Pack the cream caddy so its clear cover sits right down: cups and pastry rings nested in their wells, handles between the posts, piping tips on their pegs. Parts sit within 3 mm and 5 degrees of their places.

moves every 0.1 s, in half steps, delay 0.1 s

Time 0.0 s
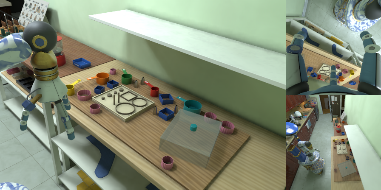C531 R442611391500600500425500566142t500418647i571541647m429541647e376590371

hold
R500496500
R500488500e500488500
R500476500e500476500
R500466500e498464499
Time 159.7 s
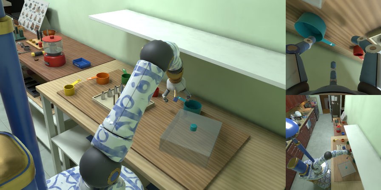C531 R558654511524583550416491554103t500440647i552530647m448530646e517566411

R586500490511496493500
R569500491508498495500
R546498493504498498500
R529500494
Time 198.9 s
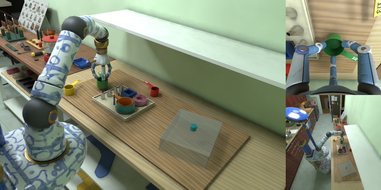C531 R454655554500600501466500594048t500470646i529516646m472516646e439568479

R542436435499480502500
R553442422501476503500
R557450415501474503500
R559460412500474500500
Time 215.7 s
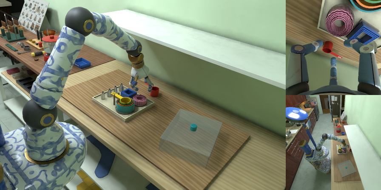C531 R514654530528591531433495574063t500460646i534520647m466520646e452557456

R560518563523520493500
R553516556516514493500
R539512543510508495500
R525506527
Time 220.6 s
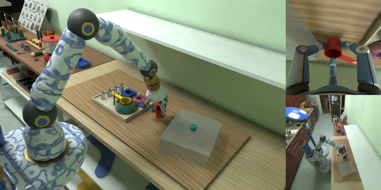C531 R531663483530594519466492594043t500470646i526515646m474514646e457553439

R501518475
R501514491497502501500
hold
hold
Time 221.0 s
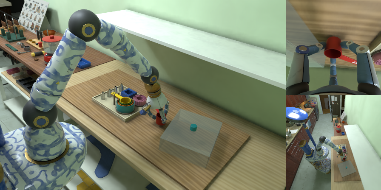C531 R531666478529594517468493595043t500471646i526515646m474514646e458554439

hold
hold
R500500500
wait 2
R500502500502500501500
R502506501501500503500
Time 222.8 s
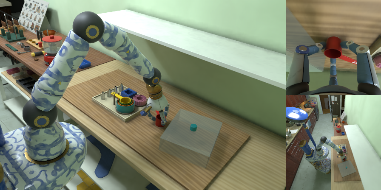C531 R531669478525595516469492595044t500470646i526515646m474514646e461556441

Rt500498500i501501500m499501500
Rt500498500i501501500m498501500
R500498500t500497500i502501500m498501500
R500490500m498501500
R500478500t500498500i503502500m498501500
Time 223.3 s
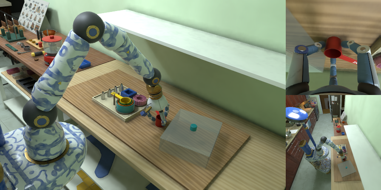C531 R531668478525595516469492595051t500466646i529516647m471516646e460556440

R500464500t500498500m498501500
R500458500m498501500
R500464500498500503500m499501500
R501480498495500509500
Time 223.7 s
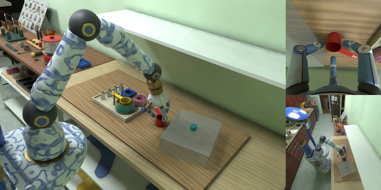C531 R531661478525595516469492595055t500464646i531518647m469517646e457553439

R504494500490502517500
R506502501485502524500
R505504503483502527500
R503504502484502526500
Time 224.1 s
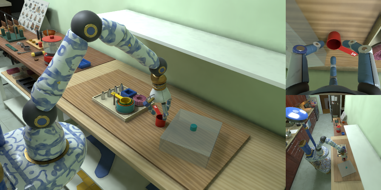C531 R532660478512599508471496595055t500464646i531518647m469518646e463557443

R502504501487502518500
R502504501491500511500
hold
R500500500499500502500
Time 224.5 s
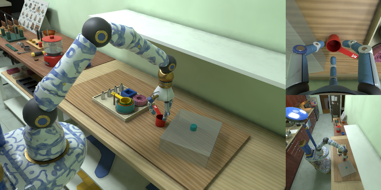C531 R532661478500600500472500596055t500464646i531518647m469518646e467561446

hold
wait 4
R500506500
R500512500
R500514500
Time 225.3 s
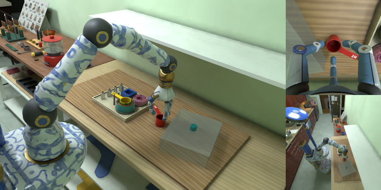C531 R532662478500600500472500596055t500464646i531518647m469518646e467562446

R500512500
hold
hold
hold
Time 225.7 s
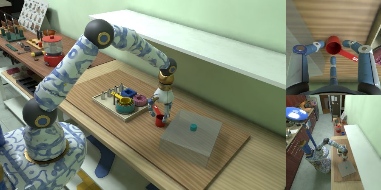C531 R532664478500600500472500596055t500464646i531518647m469518646e468562446

Rt500505500i495497500m504498500
Rt500510500i490494500m509495500
Rt500511500i489494500m510495500
Rt500511500i489494500m510494500
Rt500500499i498499499m501500500
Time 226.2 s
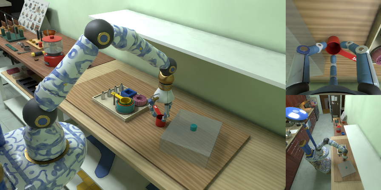C531 R532664478500600500472500596038t500473647i524513647m476514647e468562446

Rt500501499i495497497m504498498
R501504498t500507498i490494496m510495496
Rt500509498i489494496m511494496
Rt500508498i488494496
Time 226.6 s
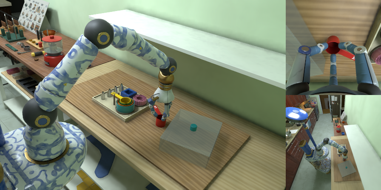C531 R532663478500600500472500596032t500477646i521511646m478512646e468562446

Rt500508497i487493495m512493495
R500496500
R500484500
R491470504500496500500
R478458510500490500500
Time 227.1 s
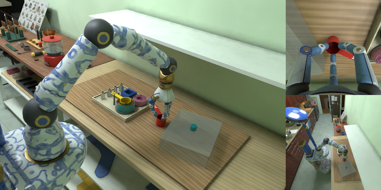C531 R531660478500600500471500596031t500477646i520511647m478512646e466561446

R459452522500484500500
R440448533501478503500
R424450540501472503500
R417452543499468502500
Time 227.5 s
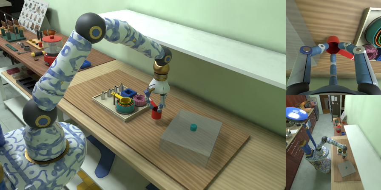C531 R520650485500600500457500590031t500477646i520511647m478512646e457555444

R413458545500468500500
R411464549500468500500
R413474545499468502500
R417486543499470502500
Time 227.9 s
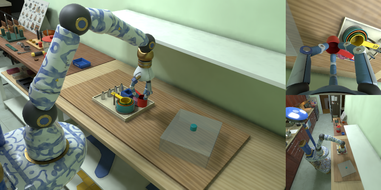C531 R504643493501600500439500579031t500477646i520511647m478512646e447550443

R429496539502476501500
R444502529502482501500
R465506519499488502500
R482510510499494502500
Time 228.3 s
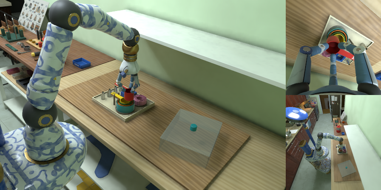C531 R490642500500600500427500569031t500477646i520511647m478512646e442548443

R493512503
R500506500502498501500
hold
R500500500
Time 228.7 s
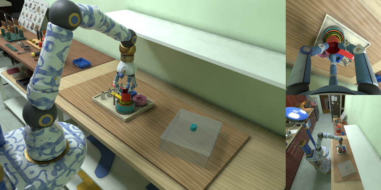C531 R489644501500600500426500567031t500477646i520511647m478512646e443549443

hold
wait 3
R498500499504502498500
R497500498507502497500
R496500495508502498500
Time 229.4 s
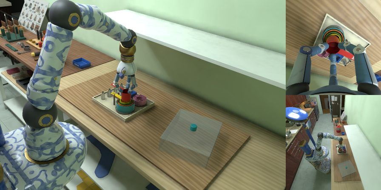C531 R489644501501600502426499567031t500477646i520511647m478512646e442548442

R496502495510502499500
R497504498
R498504499
R500504500
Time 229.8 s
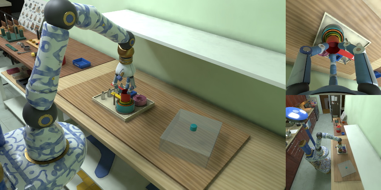C531 R488645500501600507427496568031t500477646i520511647m478512646e440547440

R500504500
R500504500
R500504500
R499502497
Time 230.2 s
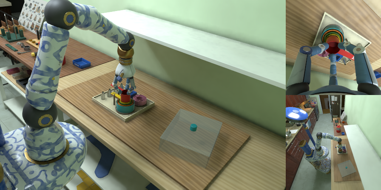C531 R488646501501600507427496568031t500477646i520511647m478512646e441547440

hold
R501502498497500501500
R501502503494500501500
R501504506492500502500
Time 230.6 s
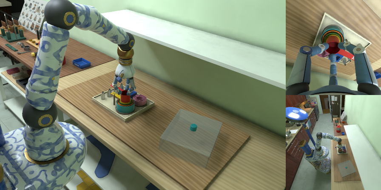C531 R488647500501600505427497568031t500477646i520511647m478512646e441548441

R500506507489500503500
R501514506
R501520506
R499522502
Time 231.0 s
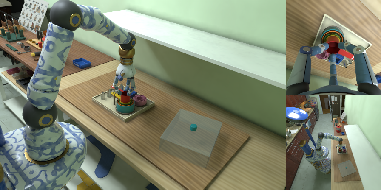C531 R488649501500600500427500568031t500477646i520511647m478512646e444549444

R500524500
R500524500
R500524500
R498520499
